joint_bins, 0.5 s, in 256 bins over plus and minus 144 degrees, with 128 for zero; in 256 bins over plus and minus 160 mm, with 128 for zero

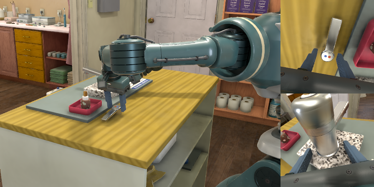R joints 83 -17 -118 38 -16 10 -61, 600 266 57, 40 81 -43, 89 -45 0, 81. L joints 92 80 -102 107 -84 71 -42, 412 370 32, 8 -20 -98, 92 38 0, 50. Torso joints 335. Base. Camera -461 952 442, 74 -59 -32, -61 -79 3

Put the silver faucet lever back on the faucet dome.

128 128 128 128 128 128 128 188 129 127 125 128 128 126 128 115 129 128 128 128
